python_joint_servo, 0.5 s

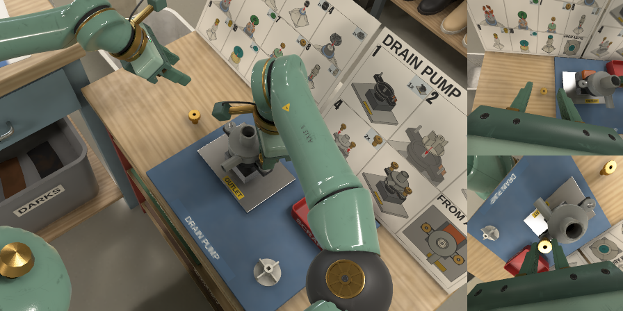R joints 121 1 -102 59 -104 106 -116, 608 4 140, -1 1 -100, 67 74 0, 25. L joints 110 57 -81 104 -121 79 1, 637 247 179, 53 -26 -81, -43 -90 1, 49. Torso joints 180. Base. Camera 255 -184 831, 40 30 -87, 62 -78 2
right.servo_j([2.118, 0.026, -1.784, 1.036, -1.816, 1.849, -2.020])
right.gripper.move(0.025)
left.servo_j([1.917, 1.002, -1.422, 1.819, -2.116, 1.377, 0.024])
left.gripper.move(0.049)
torso.move(0.180)
base.move(0.000, 0.000, 0.000)

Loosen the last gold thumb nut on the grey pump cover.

right.servo_j([2.131, 0.020, -1.813, 1.031, -1.780, 1.830, -2.521])
right.gripper.move(0.000)
